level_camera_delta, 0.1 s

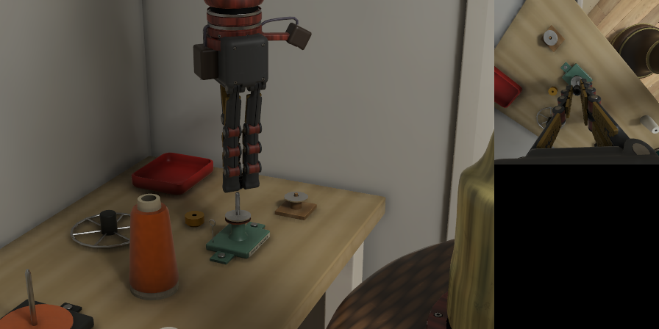R -18 395 949, 0 100 1, 36 1 -93, 15. Base. Camera 496, -1 38 93, 100 1 0

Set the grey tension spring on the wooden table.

R496488524499500500497
